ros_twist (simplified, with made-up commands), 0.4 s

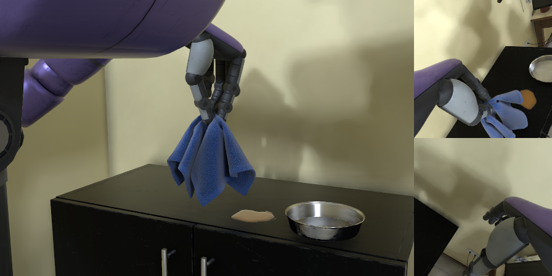R 814 -399 315, 0 0 -100, 100 0 0, 168, tips 26 -19 216, 37 182 218, 7 183 219, -22 184 213, -49 181 180. L 719 86 215, 0 1 -100, -87 48 0, 1, tips 28 -58 216, 37 -87 219, 8 -84 218, -22 -88 213, -49 -92 191. Camera -237 -410 351, 86 47 -18, 48 -88 -1

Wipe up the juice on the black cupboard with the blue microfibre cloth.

right_twist: {linear: {x: 0.000, y: 0.000, z: 0.000}, angular: {x: 0.00, y: 0.00, z: 0.00}}
right_gripper: {position: 0.168}
right_thumb: {thumb_x: 0.000, thumb_y: 0.000, thumb_z: 0.000}
right_index: {index_x: 0.000, index_y: 0.000, index_z: 0.000}
right_middle: {middle_x: 0.000, middle_y: 0.000, middle_z: 0.000}
right_ring: {ring_x: 0.000, ring_y: 0.000, ring_z: 0.000}
right_little: {little_x: 0.000, little_y: 0.000, little_z: 0.000}
left_twist: {linear: {x: -0.070, y: -0.192, z: -0.080}, angular: {x: -0.01, y: -0.01, z: -0.32}}
left_gripper: {position: 0.000}
left_thumb: {thumb_x: 0.000, thumb_y: 0.000, thumb_z: 0.000}
left_index: {index_x: 0.000, index_y: 0.000, index_z: 0.000}
left_middle: {middle_x: 0.000, middle_y: 0.000, middle_z: 0.000}
left_ring: {ring_x: 0.000, ring_y: 0.000, ring_z: 0.000}
left_little: {little_x: 0.000, little_y: 0.000, little_z: 0.000}
